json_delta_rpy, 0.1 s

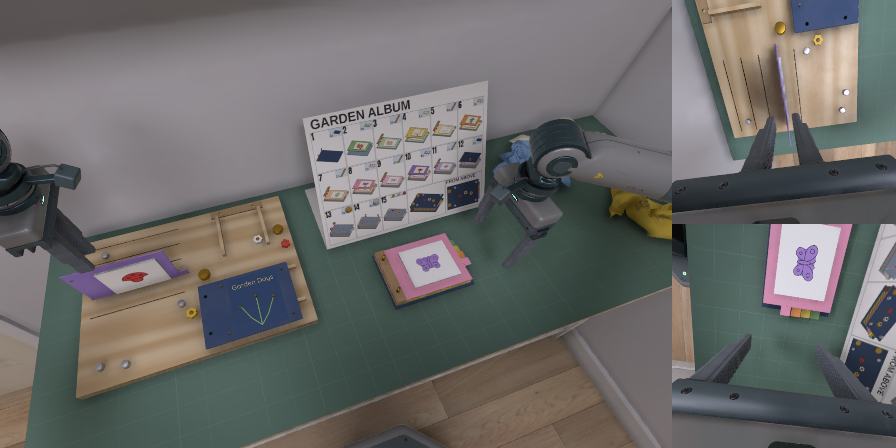R 502 -314 884, 0 0 -100, 100 0 0, 104. L 661 458 963, 0 0 -100, -100 -1 0, 27. Base. Camera 223 143 1522, 54 -19 -82, -32 -95 1

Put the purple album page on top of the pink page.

{"left": {"position": {"x": -0.1, "y": -0.1, "z": -7.0}}}
